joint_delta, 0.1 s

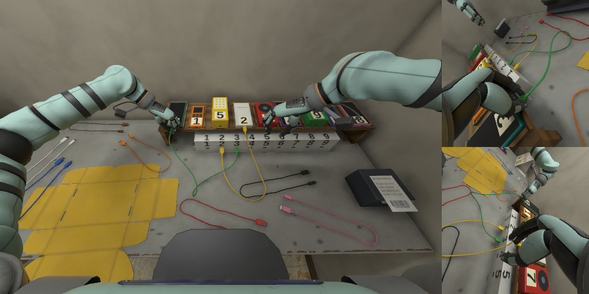R joints 89 84 -76 124 125 -56 0, 408 -162 218, 1 0 -100, 34 94 0, 27, tips 12 19 105, 20 59 106, 5 59 105. L joints 68 60 -57 86 140 -86 -39, 501 187 126, 0 -1 -100, 12 99 -1, 7, tips 14 -29 104, 20 -49 106, 4 -49 105. Torso joints 268. Base. Head 0 48. Camera 119 -1 536, 59 0 -81, 0 -100 0

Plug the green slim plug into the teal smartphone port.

R500498500497501499499500t500500500i500500500 L500499500495494507505493t500479491i497513495m500512493 B500500500
